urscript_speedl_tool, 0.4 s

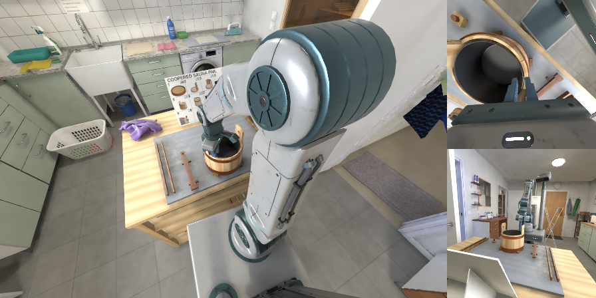R -36 519 400, 2 100 6, -36 7 -93, 15. Base. Head -18 51. Camera 1548, 0 78 63, 100 0 0

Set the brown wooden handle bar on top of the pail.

speedl(in_tool([-0.038, 0.048, -0.163, -0.04, 0.04, 0.41]), a=5)
rq_move(120)
set_base([0.000, 0.000, 0.000])
set_head([0.00, 0.00])
